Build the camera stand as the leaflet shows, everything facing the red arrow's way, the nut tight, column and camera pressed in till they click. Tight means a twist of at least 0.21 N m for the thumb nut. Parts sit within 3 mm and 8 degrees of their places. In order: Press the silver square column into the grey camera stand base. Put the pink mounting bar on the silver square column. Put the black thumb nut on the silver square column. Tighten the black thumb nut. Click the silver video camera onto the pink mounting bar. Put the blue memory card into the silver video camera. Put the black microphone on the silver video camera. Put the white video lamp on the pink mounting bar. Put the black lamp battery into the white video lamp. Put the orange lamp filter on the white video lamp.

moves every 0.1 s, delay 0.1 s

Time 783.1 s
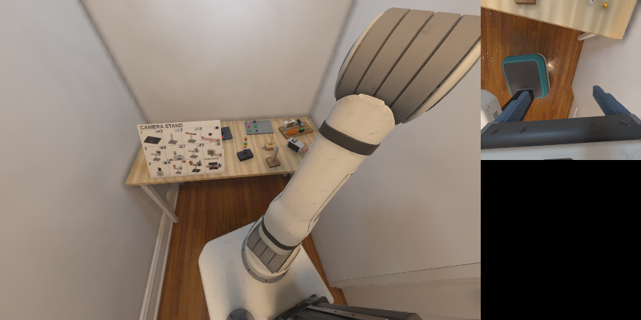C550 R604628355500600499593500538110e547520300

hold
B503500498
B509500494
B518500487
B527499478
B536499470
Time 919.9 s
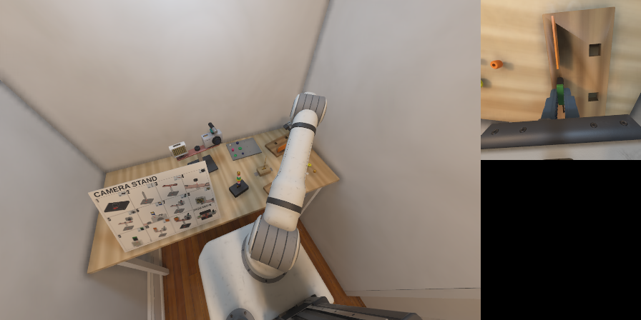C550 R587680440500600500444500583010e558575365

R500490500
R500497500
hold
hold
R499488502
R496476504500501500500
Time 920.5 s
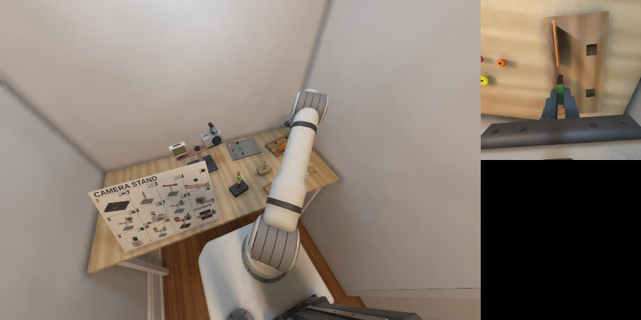C550 R587676440500600500444500583010e557572364

R486465506
R476461506
R465459501500501501500
R458460495
R454463489499501500500
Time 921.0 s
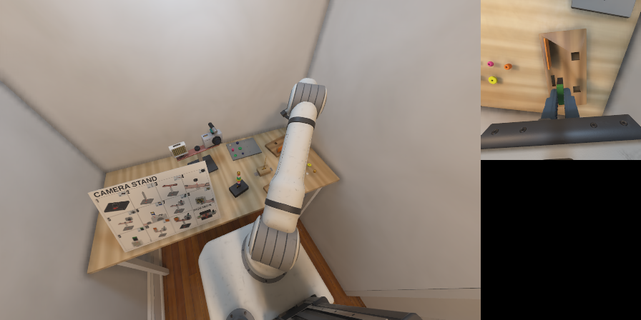C550 R575658441500600501445499584010e548559359

R453465487499501500500
R452468485
R451469483
R450470482500501501500
R450470482
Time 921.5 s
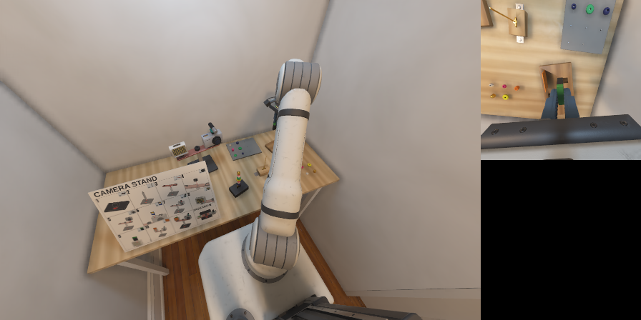C550 R553642435500600500446500584010e537546351

R451471481
R450473481
R449474481499501500500
R449474482
R449475481
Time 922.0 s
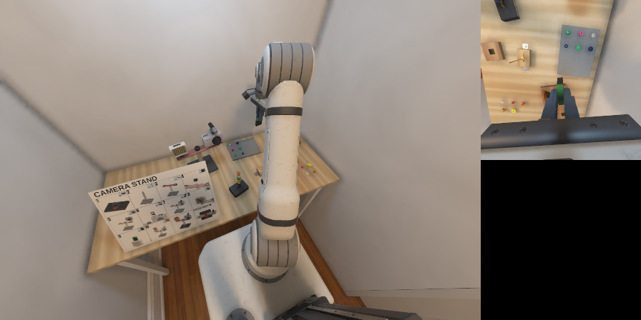C550 R524626425500600500448500585010e523533337

R448476481
R447479480500501501500
R447481480
R446484480
R446486480
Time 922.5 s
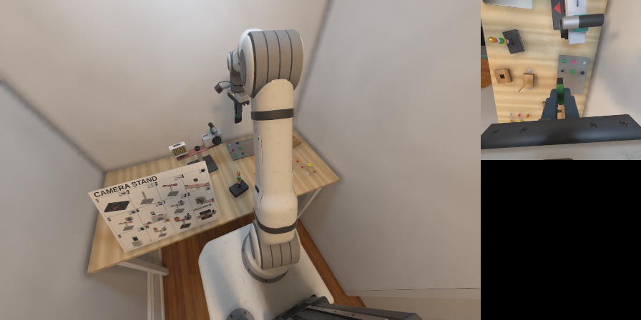C550 R497615415500600501449499586010e514528327

R445490480
R444493480499501501500
R444497479
R444501479
R444504479500501500500
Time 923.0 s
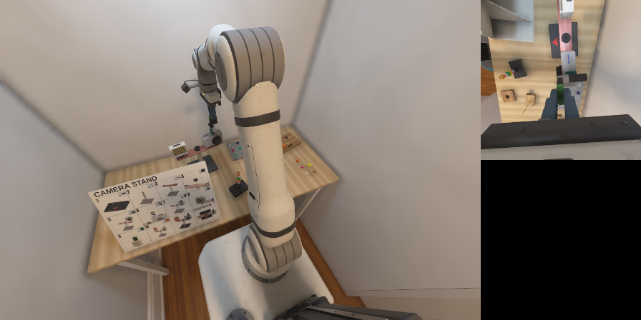C550 R467611405500600500450500586010e504528323

R444508480
R445513480
R447517481
R452521482
R459524484500501501500
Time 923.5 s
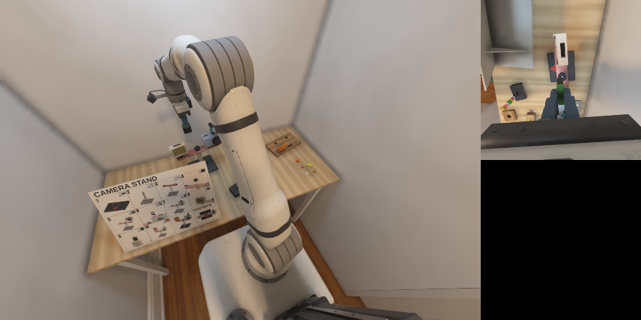C550 R441616396500600500451500587010e493531323

R472524489
R484521494
R493513498
hold
hold
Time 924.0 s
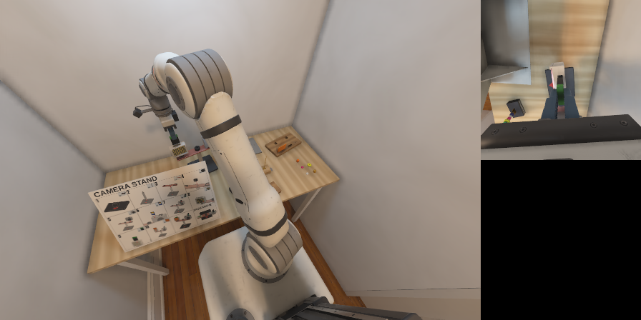C550 R428627391500600500451500587010e485535324

hold
hold
R501503500
R501506500500501500500
R501507500
R500506500
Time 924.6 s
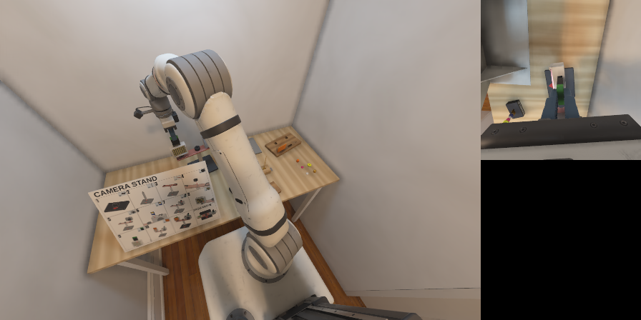C550 R428629391500600500452500588010e485536325

R500505500
R500505500
R500503500
hold
R500500499
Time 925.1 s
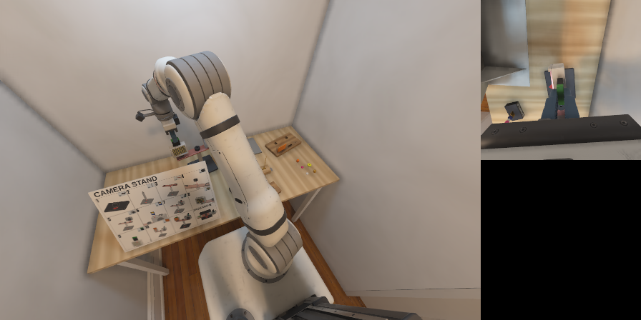C550 R428631391500600500452500588010e484536325

hold
R500501500
R500505500
R500511500
R500514500
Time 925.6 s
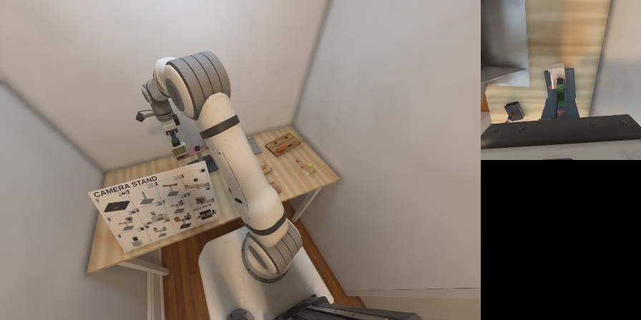C550 R428633391500600500452500588010e484537326

R500514500
R500510500
R500506500
hold
R501501500
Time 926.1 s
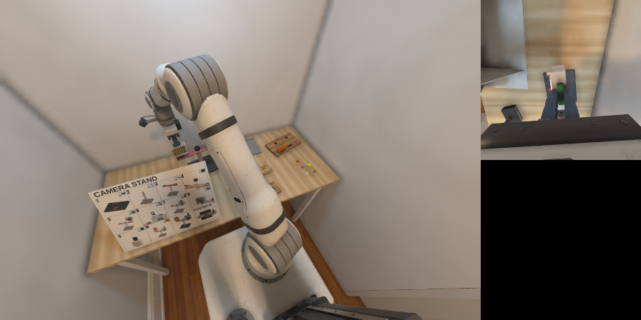C550 R428638391500600500452500588010e483538327

hold
R500500500
R500500500500500500522
hold
hold
hold
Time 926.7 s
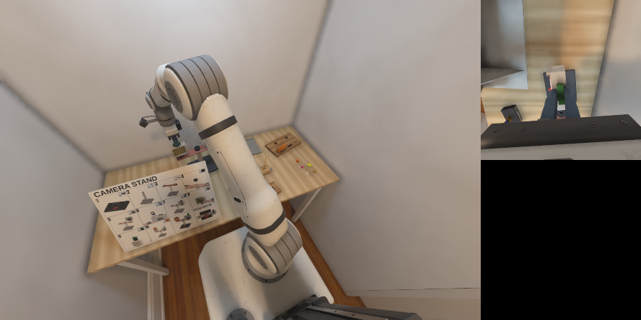C550 R428638391499600500452500588021e483538327

hold
hold
R500497500
R500486500
R500476500
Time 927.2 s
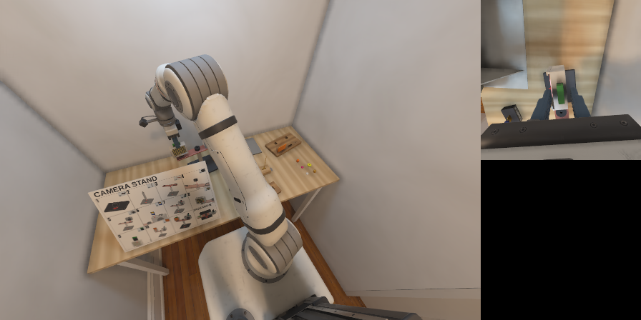C550 R428638391500600500452500588032e483538327

R500480499
hold
hold
hold
R507490502500500500494
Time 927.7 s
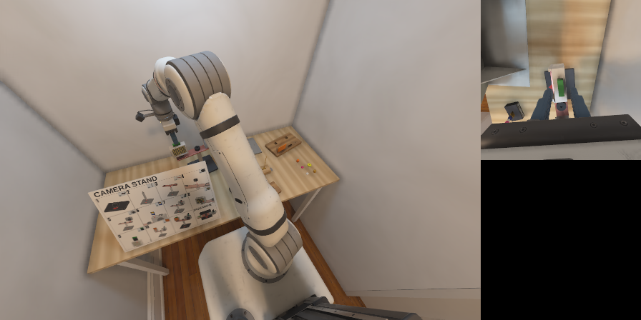C550 R428632391499600500452500588032e484536325

R516482505
R530478509
R542481511
R551484514500499500500
R556486515
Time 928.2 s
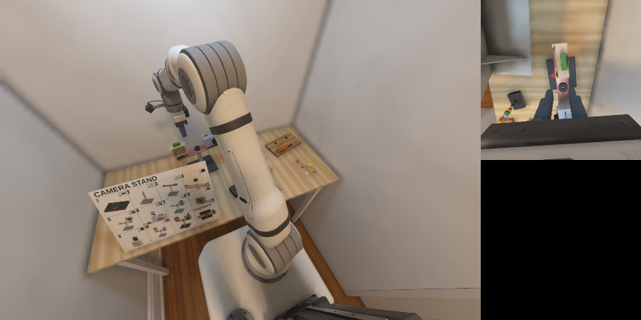C550 R442623395499600500452499588026e492532323

R558490516
R558493516
R558497516500499499500
R559502515
R559507515
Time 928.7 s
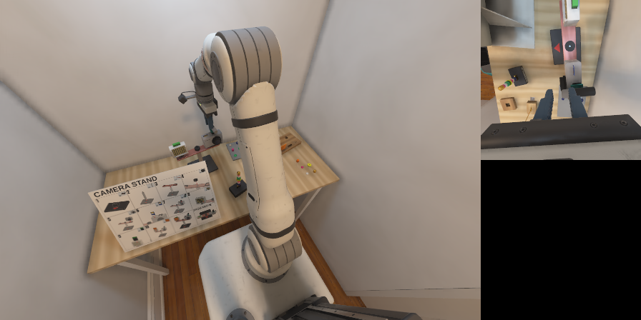C550 R475620403499600500450500587026e508527323

R558511515500499499500
R556517515
R555521514500499499500
R553525514501499499500
R552527513
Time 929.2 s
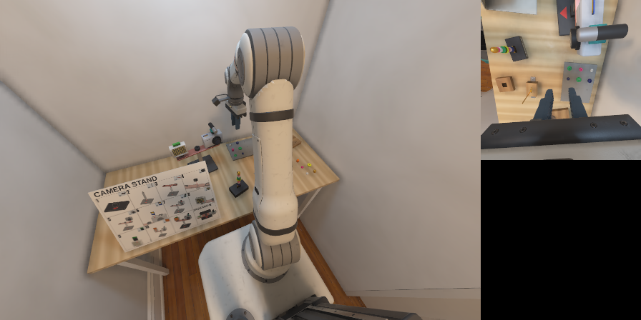C550 R504629411500600500449500586026e517528328

R552529513500499500500
R551530513500498500500
R551531513
R550532512501499499500
R550531512501499499500
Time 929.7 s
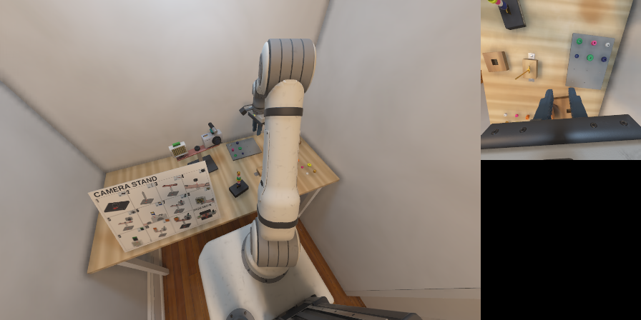C550 R531645417499600500447500585026e528535339

R551532512
R550532512500498499500
R549533512
R544533511
R538533509501499500500
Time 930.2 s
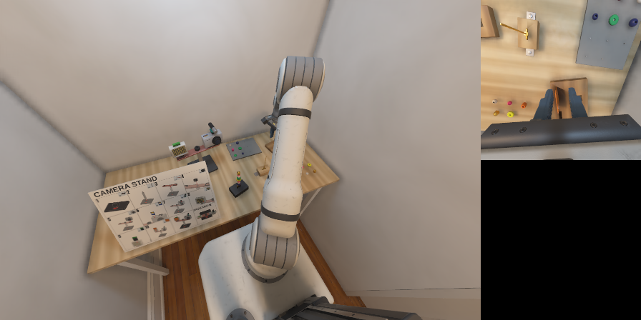C550 R557662423500600499445500583026e540547350

R525530506
R514525503
R505514502
R502505500500500499500
hold
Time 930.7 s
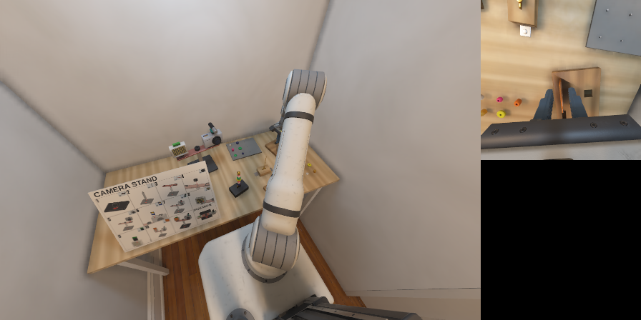C550 R564672425500600500444500583026e545554355

hold
hold
hold
R500509500
R501518500
R501522500
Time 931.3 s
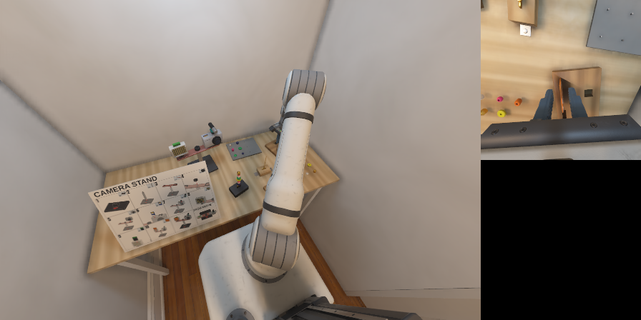C550 R564673425500600500444500583026e545554356

R501518499
R500510499
hold
R500500500
hold
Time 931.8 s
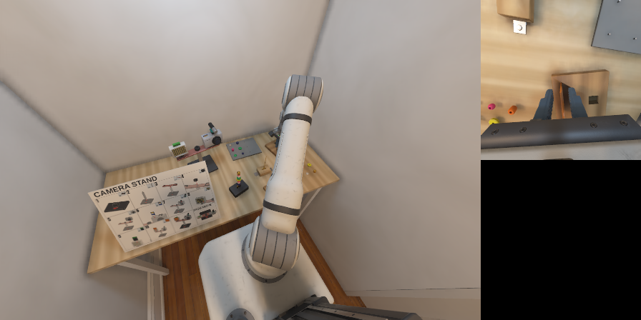C550 R564681424500600500444500583026e546558359

R500500500500500500474
hold
hold
hold
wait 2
R500498500
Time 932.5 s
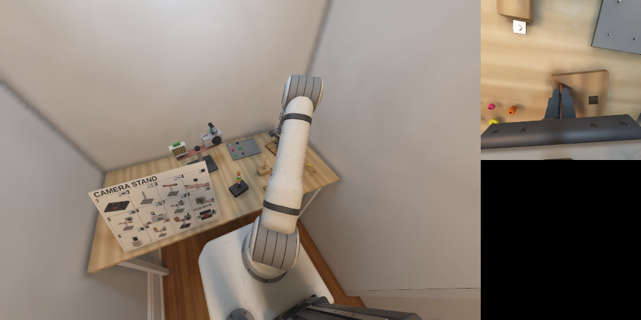C550 R564681424500600500444500583002e546558359

R500492500
R500484500
R500479499
R500479500
R501486500
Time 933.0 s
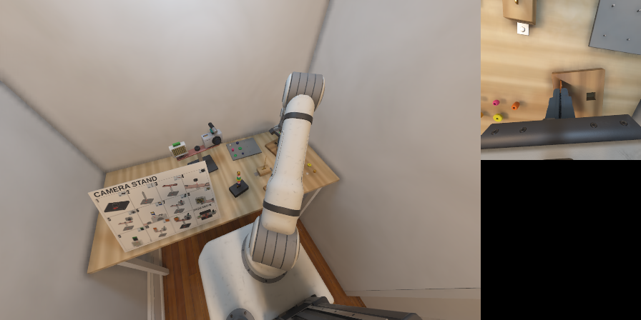C550 R564676424500600500444500583001e546555357

hold
hold
hold
R493491497
R485482493
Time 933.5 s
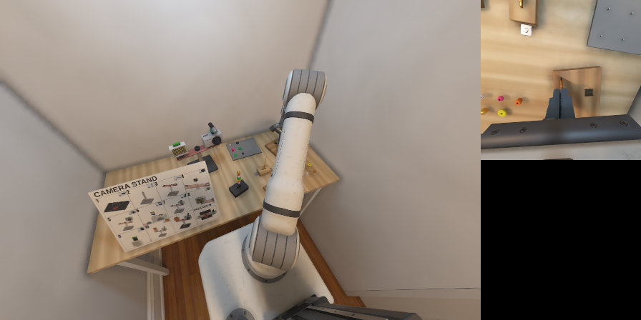C550 R564672424500600500444500583001e545553355

R471478488500501500500
R460479482500502500500
R452481479
R448481477500502500500
R446482476
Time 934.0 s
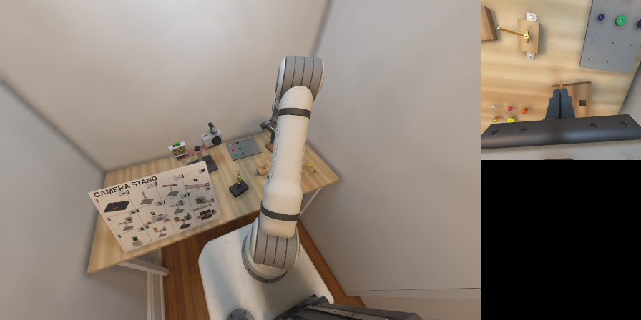C550 R546661417501600501446500584001e533540345

R446482477499502501500
R447481477499502501500
R447480477
R447480477500502500500
R447480477
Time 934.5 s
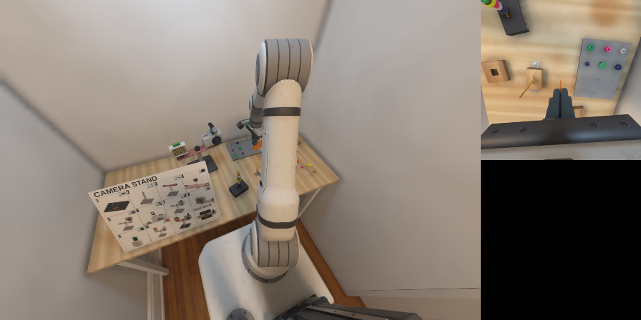C550 R521653406500600500448500586001e523532335

R447480478499502501500
R446480478499502501500
R446480479500502501500
R446480480500502501500
R446480481
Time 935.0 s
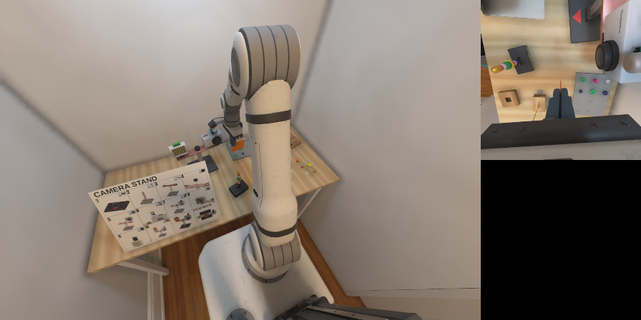C550 R490641393501600501452500588001e511525321

R445479483499501500500
R444479485499501500500
R444479487
R444479489
R443478491
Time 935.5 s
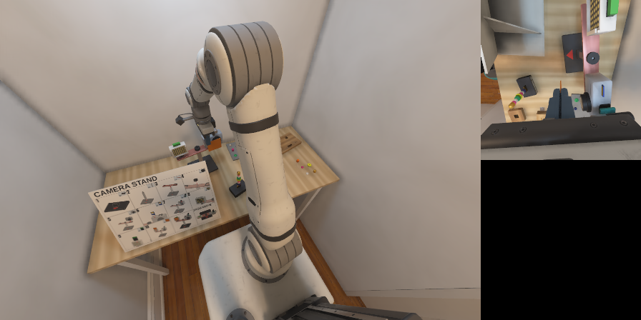C550 R461630386501600500454500589001e501525316

R443478494499499501500
R444479496
R446484498500499501500
R450490498500498501500
R463501499
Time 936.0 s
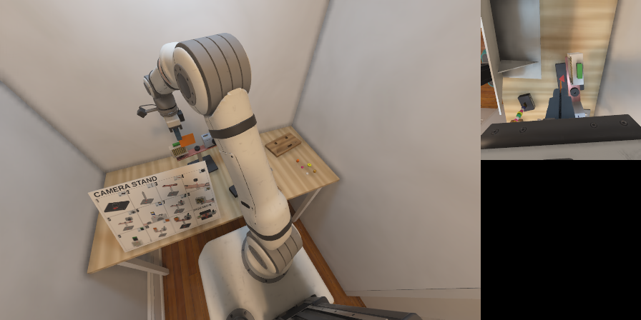C550 R435621383501600500453500588001e491529317

R477510500
R490509501
hold
R501500500
hold
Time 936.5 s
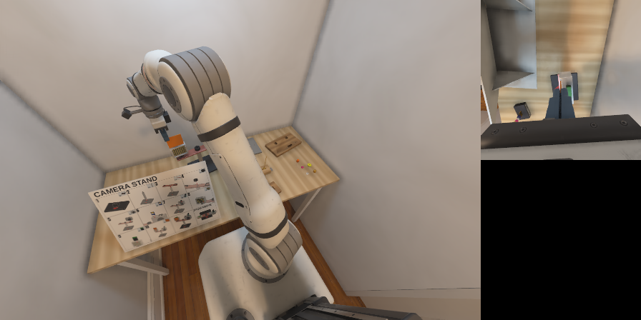C550 R423623383500600500451500587001e485533320

hold
hold
R501502500
R501505500
R500507500
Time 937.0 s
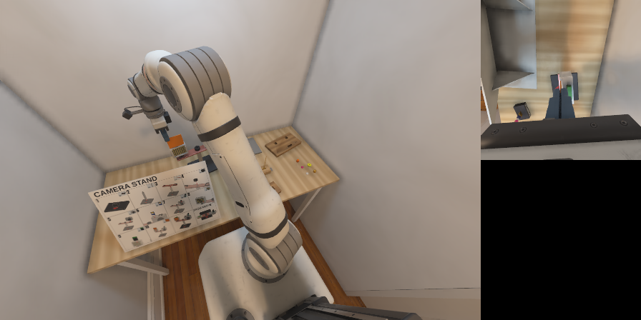C550 R424624383500600500451500587001e485533320

R500506500
R500505501
R500504501
R500505501
R500505500
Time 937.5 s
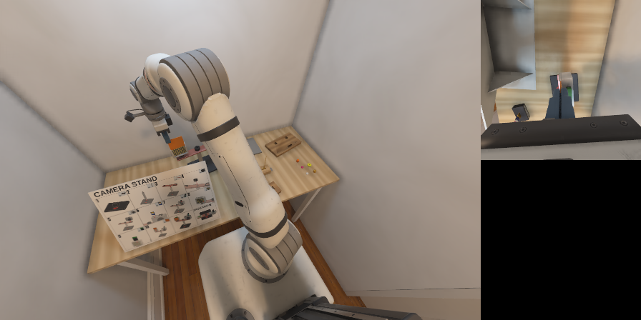C550 R424627384500600500451500587001e484534321

hold
hold
hold
R500507499
R500514499
R500519500
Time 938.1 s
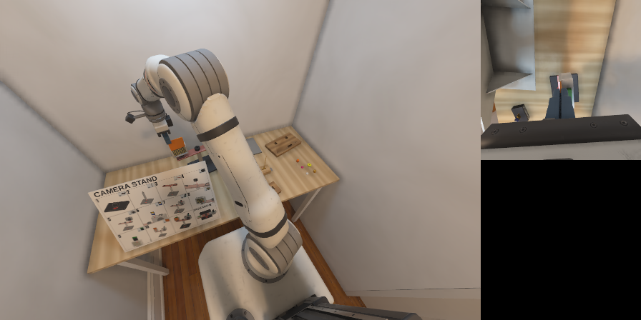C550 R424629384500600500451500587001e484534321

R500518500
R500516500
R500512500
R500508500501500500500
R501505500
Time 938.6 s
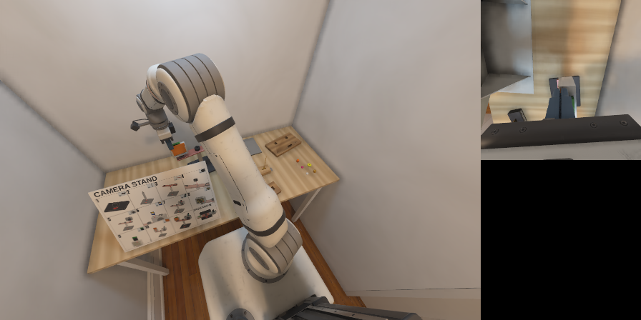C550 R424638384500600500451500587001e481537324

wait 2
R500500500
hold
R500500500500500500540
R500500500500500500540
R500500500500500500540
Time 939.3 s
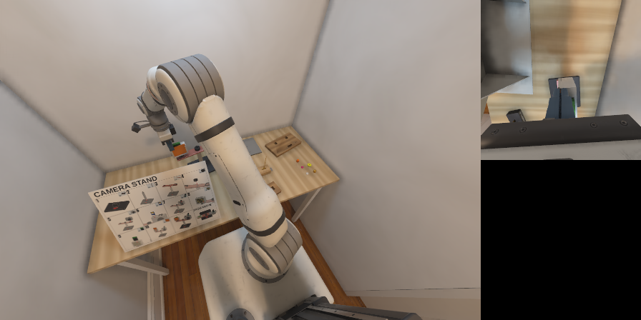C550 R424639384500600500451500587001e481537324

R500500500500500500540
R500501500500500500538
hold
hold
hold
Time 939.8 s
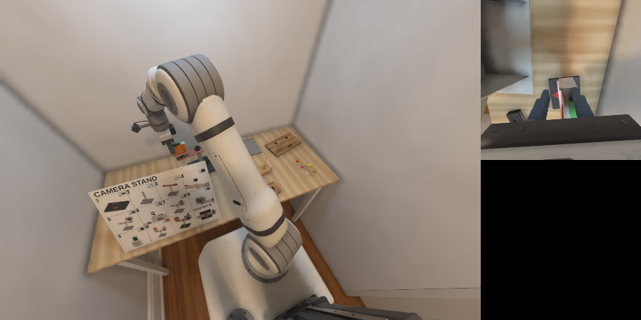C550 R424639383500600500451500587048e481537324

hold
hold
R500498500
R500488500
R500475500
R500463500
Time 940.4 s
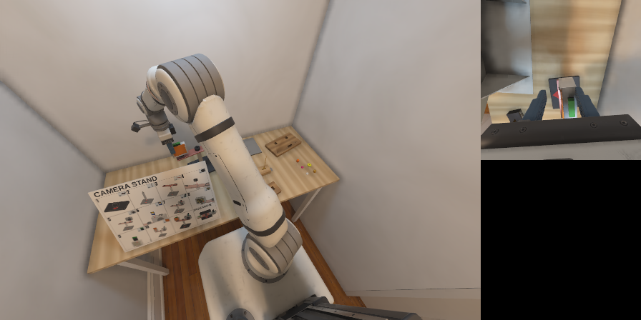C550 R424636383500600500451500587050e483535322

R500458500
R500461500
R500467499
R500480500
hold
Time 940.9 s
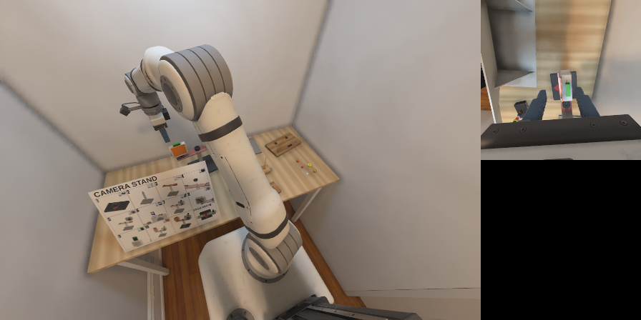C550 R424617383500600500451500587050e486532319

R500500500
hold
hold
hold
hold
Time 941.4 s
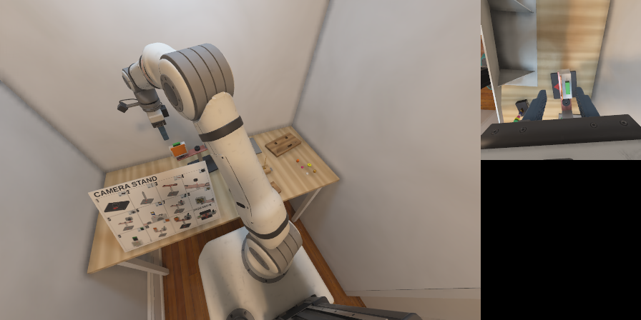C550 R424616383500600500451500587050e486532319

hold
hold
hold
hold
hold
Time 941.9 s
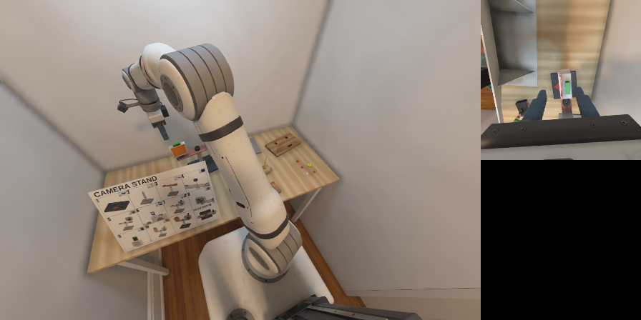C550 R424616383500600500451500587050e486532319

done
